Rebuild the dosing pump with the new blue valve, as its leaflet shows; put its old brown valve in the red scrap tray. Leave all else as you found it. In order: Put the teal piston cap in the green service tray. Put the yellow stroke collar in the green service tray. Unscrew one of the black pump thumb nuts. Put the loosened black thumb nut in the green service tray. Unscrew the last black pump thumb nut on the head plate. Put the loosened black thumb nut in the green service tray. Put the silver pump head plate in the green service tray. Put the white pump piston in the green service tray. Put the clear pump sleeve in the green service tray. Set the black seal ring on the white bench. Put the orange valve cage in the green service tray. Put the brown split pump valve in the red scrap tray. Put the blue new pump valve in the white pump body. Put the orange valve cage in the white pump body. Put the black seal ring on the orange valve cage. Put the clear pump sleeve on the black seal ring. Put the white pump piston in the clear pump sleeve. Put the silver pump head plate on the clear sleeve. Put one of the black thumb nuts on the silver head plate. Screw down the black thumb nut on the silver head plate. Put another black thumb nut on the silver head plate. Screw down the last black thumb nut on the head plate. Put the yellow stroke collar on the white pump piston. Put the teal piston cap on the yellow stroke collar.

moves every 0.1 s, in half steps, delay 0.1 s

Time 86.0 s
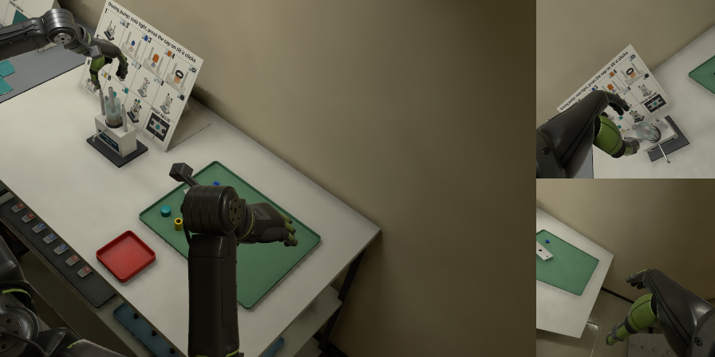C547 R518697391501600500576500565096t515488623i521606624m504606625r487607622l472604602e502701321 L425741550500600500434500425054t515488624i524419626m506419625r490459566l479461560e336712509

L498530500t500488500i500512500m500512500
L498532498502498500500t500490500m500505500
L498528498t500498500i500505500m500505500
L500518498500500500500t500497500i500505500m500504500
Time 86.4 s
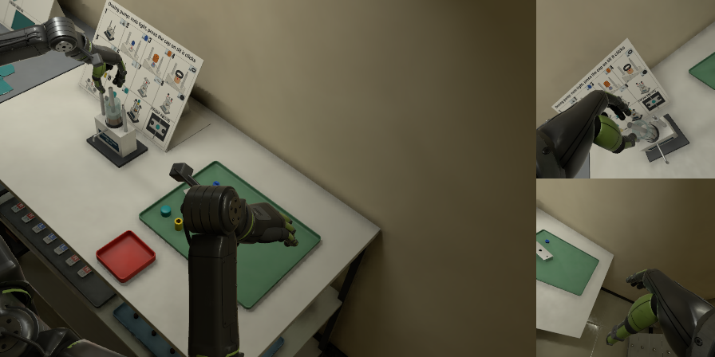C547 R518697391501600500576500565096t515488623i521606624m504606625r487607622l472604602e502701321 L424749550500600500435500424028t515474624i524431626m506431625r490459566l479461560e335714509

Li500502500m500501500
L500500498t501493499i500503499m500503499r500500498l500499498
Lt500498500i500502500m500501500r500500499l500500499
Lt501494498i500504499m500504499r500500499l501500499
